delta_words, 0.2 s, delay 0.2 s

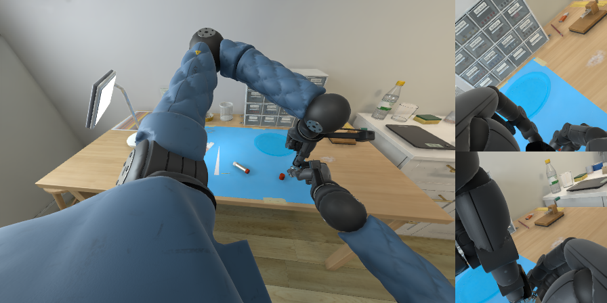R 226 360 356, -40 54 74, 88 0 47, 23, tips 17 26 124, 25 66 124, 6 65 124, -14 43 56. L 218 315 362, 0 100 0, -19 0 -98, 5, tips 16 -31 123, 25 -60 124, 6 -45 63, -14 -42 56. Camera 473, 0 62 78, 100 0 0

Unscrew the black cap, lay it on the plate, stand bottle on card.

R right 0 close 15t507541481i498479492m500481491r500500500 L left 1 up 1 away 1 ccw 2 close 5t504483495i499517493m500500500r500500500
